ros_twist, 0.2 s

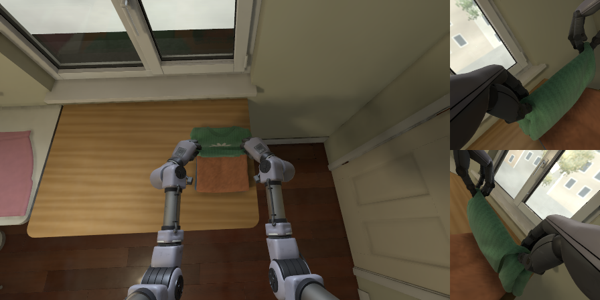R 529 -103 230, 32 20 -92, 78 50 38, 0, tips 17 44 122, 22 60 126, 5 60 126, -12 58 120, -29 53 109. L 530 109 231, 32 -25 -91, -85 34 -39, 1, tips 16 -44 123, 22 -60 126, 5 -60 127, -12 -57 120, -29 -51 109. Base. Camera 216 -2 1045, 36 -1 -93, -4 -100 0

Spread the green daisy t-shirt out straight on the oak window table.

right_twist: {linear: {x: -0.058, y: -0.001, z: -0.054}, angular: {x: 0.02, y: -0.05, z: -0.07}}
right_gripper: {position: 0.000}
right_thumb: {thumb_x: 0.000, thumb_y: 0.000, thumb_z: 0.000}
right_index: {index_x: 0.000, index_y: 0.000, index_z: 0.000}
right_middle: {middle_x: 0.000, middle_y: 0.000, middle_z: 0.000}
right_ring: {ring_x: 0.000, ring_y: 0.000, ring_z: 0.000}
right_little: {little_x: 0.000, little_y: 0.000, little_z: 0.000}
left_twist: {linear: {x: -0.055, y: 0.002, z: -0.054}, angular: {x: 0.02, y: -0.02, z: 0.00}}
left_gripper: {position: 0.000}
left_thumb: {thumb_x: 0.000, thumb_y: 0.000, thumb_z: 0.000}
left_index: {index_x: 0.000, index_y: 0.000, index_z: 0.000}
left_middle: {middle_x: 0.000, middle_y: 0.000, middle_z: 0.000}
left_ring: {ring_x: 0.000, ring_y: 0.000, ring_z: 0.000}
left_little: {little_x: 0.000, little_y: 0.000, little_z: 0.000}
cmd_vel: {linear: {x: 0.000, y: 0.000}, angular: {z: 0.00}}
